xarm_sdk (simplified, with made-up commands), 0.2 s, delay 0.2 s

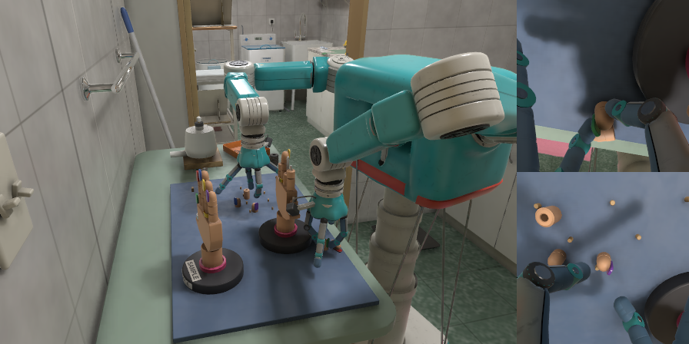R 422 -109 78, 0 0 -100, 11 99 0, 34, tips 0 -24 123, 96 0 108, 0 24 123, -96 0 109. L 353 128 40, 0 1 -100, 72 -69 0, 12, tips 0 12 122, 86 0 117, 0 -13 122, -86 0 117. Base. Camera 767 699 526, -37 -83 -41, -91 41 -1
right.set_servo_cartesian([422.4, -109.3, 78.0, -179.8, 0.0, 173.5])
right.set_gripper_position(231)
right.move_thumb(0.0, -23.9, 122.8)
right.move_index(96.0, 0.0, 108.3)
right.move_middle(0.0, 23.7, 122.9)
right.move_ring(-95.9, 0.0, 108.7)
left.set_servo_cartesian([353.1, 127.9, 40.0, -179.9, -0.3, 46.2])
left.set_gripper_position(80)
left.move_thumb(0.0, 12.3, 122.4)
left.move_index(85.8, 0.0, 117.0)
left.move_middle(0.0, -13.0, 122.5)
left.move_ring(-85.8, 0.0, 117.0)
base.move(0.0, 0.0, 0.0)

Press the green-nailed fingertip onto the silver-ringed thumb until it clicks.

right.set_servo_cartesian([422.2, -109.3, 77.9, -179.8, 0.0, 173.5])
right.set_gripper_position(237)
right.move_thumb(0.0, -24.4, 122.8)
right.move_middle(0.0, 24.6, 122.9)
right.move_ring(-95.4, 0.0, 108.8)
left.set_servo_cartesian([353.5, 128.2, 115.0, -179.9, -0.3, 51.3])
left.set_gripper_position(0)
left.move_thumb(0.0, -6.2, 110.9)
left.move_index(85.4, 0.0, 117.5)
left.move_middle(0.0, 13.0, 105.0)
left.move_ring(-85.4, 0.0, 117.5)
base.move(-0.2, 0.0, 0.0)
